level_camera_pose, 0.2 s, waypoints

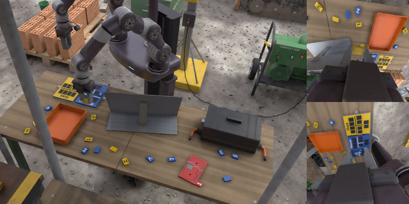R -439 916 1389, 1 100 0, 22 0 97, 37. L -284 994 1039, 1 100 1, -93 1 38, 37. Base. Camera 1270, 3 69 72, 100 -5 0
R390729597501600500522500597037 L429749510501600501407501538037 B500500500

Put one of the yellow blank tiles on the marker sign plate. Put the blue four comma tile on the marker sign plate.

R390729597501600500522499597026 L429749510501600501407500538026 B514451484
